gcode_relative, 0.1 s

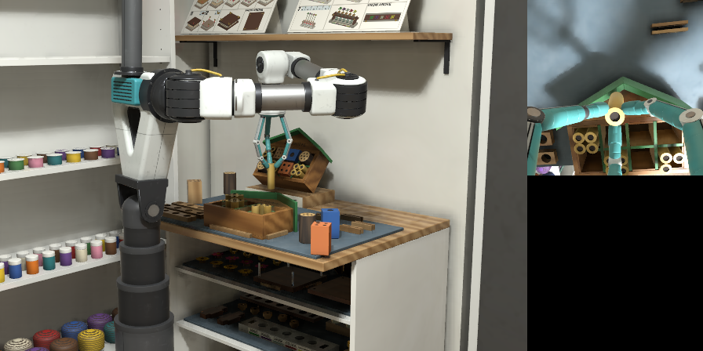R 412 -41 1022, 3 4 -100, -43 -90 -5, 17, tips 0 -15 199, 13 7 200, -13 7 199. Base. Camera -899 -1743 1370, 59 79 -18, 80 -60 0

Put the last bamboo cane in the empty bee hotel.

G91 G1 X-16.7 Y-16.2 Z-0.5 A0.2 B0.1 C-0.7 S1.9
